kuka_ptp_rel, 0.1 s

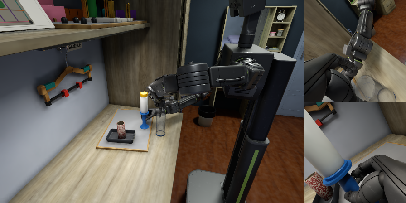R joints 20 11 -55 85 -43 -27 149, 541 95 76, 40 88 -26, 91 -42 0, 18, tips 13 22 104, 21 52 106, 6 53 105, -9 36 47, -18 35 43. L joints 104 50 -126 112 122 -36 -54, 432 128 156, 0 0 -100, 0 100 0, 75, tips 13 4 105, 20 -83 106, 5 -83 105, -8 -34 55, -18 -33 50. Torso joints 817. Base. Camera 292 941 634, 21 -87 -45, -97 -23 1

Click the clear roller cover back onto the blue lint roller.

R: GRIP(3.1)
L: PTP_REL {A1 -0.51, A2 -0.08, A3 -0.10, A4 -0.20, A5 -0.17, A6 0.36, A7 -0.26}
